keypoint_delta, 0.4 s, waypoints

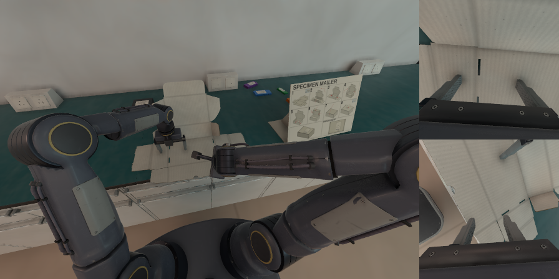R 20 509 323, -14 84 52, 15 -50 85, 56. L -184 558 432, 0 100 0, 99 0 17, 110. Base. Camera 573, 0 75 66, 100 0 0

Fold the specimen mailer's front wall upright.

R481524448522488543489461525 L500509500504501500495501499 B500500500
